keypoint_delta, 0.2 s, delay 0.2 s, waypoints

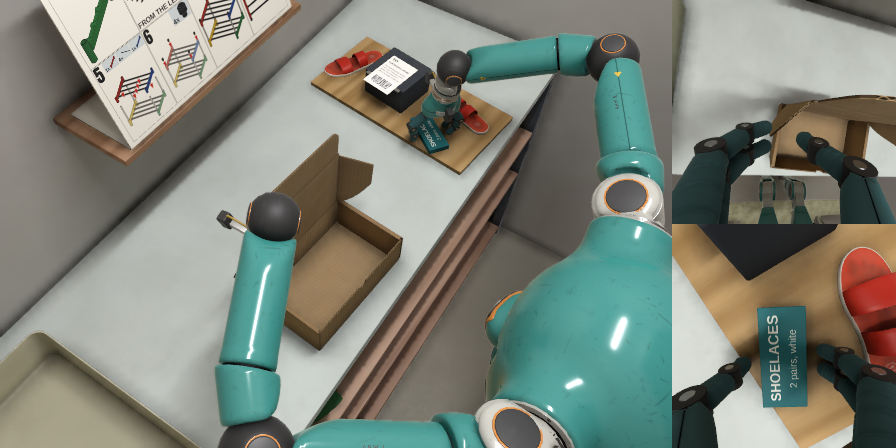R 227 1164 1071, -7 98 17, 93 1 36, 72, tips 0 -45 146, 12 43 147, -12 44 146. L -122 947 577, -17 94 28, 50 -16 85, 26, tips 0 22 145, 12 -21 147, -12 -21 147. Base. Camera 1195, 0 82 57, 100 0 0

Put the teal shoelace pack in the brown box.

R501506500502499503494500498t500504500i500496500m500495501 L500501500497500498502499505t500500500i500500500m500500500 B500500500
